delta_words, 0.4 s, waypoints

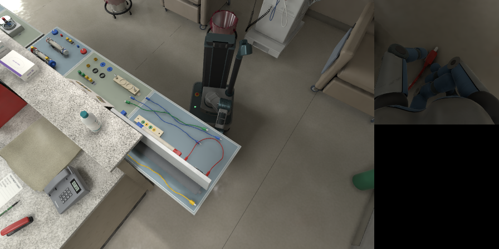R 390 2222 743, 57 73 38, -1 47 -88, 15, tips 0 -39 158, -17 0 125, 0 -4 144, 23 0 95. Base. Camera 2247, -3 91 41, 100 3 0

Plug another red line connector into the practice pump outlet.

R right 5 down 13 away 3 ccw 1 close 4t500500500i496500496m500496497r501500503 B500500500
